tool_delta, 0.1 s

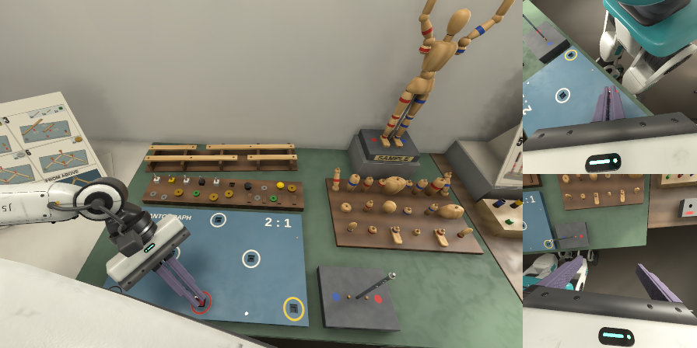R 387 265 30, 0 100 0, 96 0 -28, 128. L -132 496 95, 47 79 -40, -64 0 -77, 4. Base. Head 16 50. Camera 565, 0 76 65, 100 0 0

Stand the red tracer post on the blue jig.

L495500506500500500496 B500500500
